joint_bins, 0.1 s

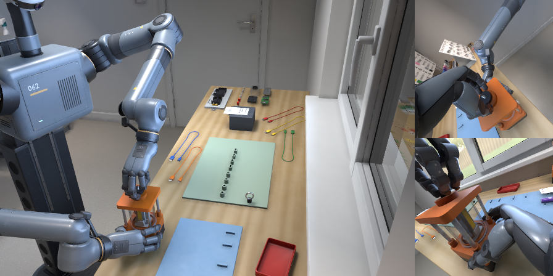R joints 28 52 -43 91 123 -43 -7, 527 -86 59, -40 77 -50, 89 46 0, 93, tips 17 -9 122, 28 99 124, 6 100 125, -17 98 122. L joints 104 49 -105 112 100 -26 5, 515 -60 191, -1 1 -100, -29 96 1, 35, tips 17 -21 124, 26 -73 125, 6 -72 125, -13 -40 67. Torso joints 675. Base. Camera 1133 -595 797, -50 71 -49, 83 56 -3

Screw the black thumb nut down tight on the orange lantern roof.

128 128 128 128 128 128 128 207 128 128 128 128 128 128 128 128 128 128 127 128 133 127 118 133 89 130 182 93 128 128 128 128 128 128 128 128 128 128 128 128 128 128 128 128
